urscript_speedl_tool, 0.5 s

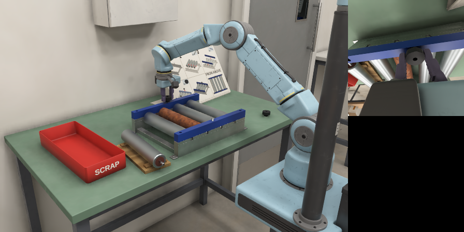R -44 477 1363, 0 100 1, 73 -1 68, 34. Base. Camera 589, 0 38 93, 100 1 0

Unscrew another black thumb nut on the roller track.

speedl(in_tool([-0.028, 0.015, 0.000, 0.00, 0.00, -2.06]), a=5)
rq_move(255)
set_base([0.000, 0.000, 0.000])
